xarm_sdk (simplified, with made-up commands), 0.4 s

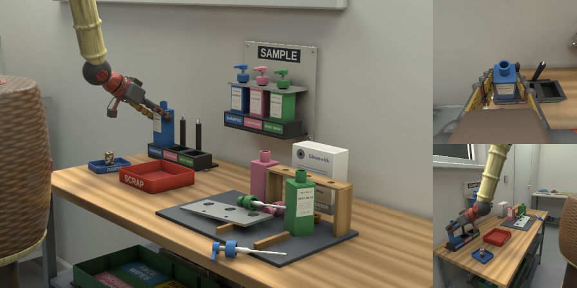R 660 483 140, 80 21 -57, 26 -97 0, 49. Base. Camera -69 -1326 517, 44 87 -23, 89 -45 1
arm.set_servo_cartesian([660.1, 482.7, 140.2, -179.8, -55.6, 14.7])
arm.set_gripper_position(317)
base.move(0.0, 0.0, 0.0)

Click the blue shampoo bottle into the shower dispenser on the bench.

arm.set_servo_cartesian([659.9, 482.7, 135.5, -179.8, -55.6, 14.7])
arm.set_gripper_position(276)
